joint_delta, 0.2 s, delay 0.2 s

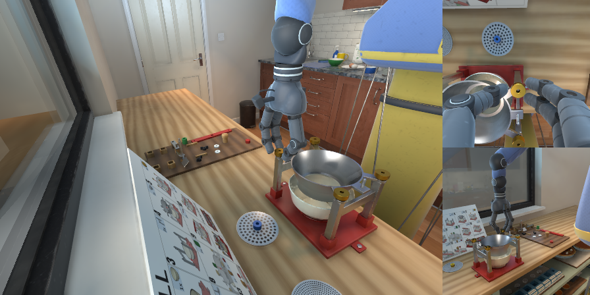R joints 106 21 -127 113 -57 2 -81, 660 -63 174, 0 -1 -100, -20 -98 1, 29, tips 0 -26 176, 15 25 178, -15 25 178. Torso joints 916. Base. Camera 1030 261 455, -44 -75 -49, -84 54 -6

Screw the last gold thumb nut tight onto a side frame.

R497500500499500499503488t500506499i500492500m500493500 B500500500
